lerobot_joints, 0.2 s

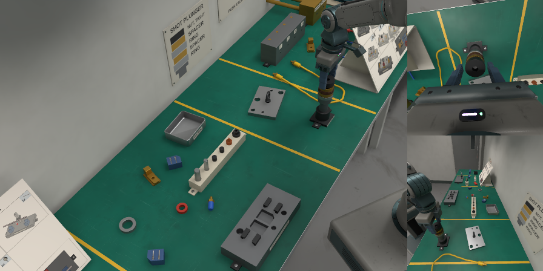R joints 13 24 12 100 -6 56 -28, 559 -27 173, 0 0 -100, -50 87 0, 58. Torso joints 478. Base. Camera -353 720 1117, 66 -23 -72, -40 -91 -8
{"j1.pos": 12.9, "j2.pos": 24.2, "j3.pos": 12.4, "j4.pos": 100.2, "j5.pos": -5.8, "j6.pos": 55.9, "j7.pos": -28.1, "grip.pos": 53, "t1.pos": 478.4, "forward.pos": 0.0, "left.pos": 0.0, "turn_left.pos": 0.0}

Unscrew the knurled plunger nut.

{"j1.pos": 8.0, "j2.pos": 23.9, "j3.pos": 6.2, "j4.pos": 100.3, "j5.pos": -2.9, "j6.pos": 55.6, "j7.pos": -2.0, "grip.pos": 53, "t1.pos": 478.4, "forward.pos": 0.0, "left.pos": 0.0, "turn_left.pos": 0.0}
